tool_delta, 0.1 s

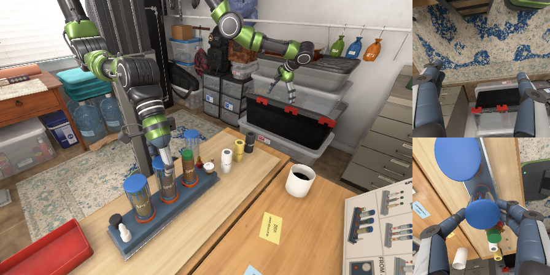R -119 358 369, 0 100 -1, -51 1 86, 47, tips 0 -31 144, 12 33 146, -12 33 146. L 388 413 940, 0 100 0, -55 0 84, 126, tips 0 75 145, 12 -74 147, -12 -74 147. Base. Camera 1383, 0 59 81, 100 1 0

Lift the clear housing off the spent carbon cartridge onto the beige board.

R499500498500499500485t500522494i500481495m500481496 L500500500 B500500500
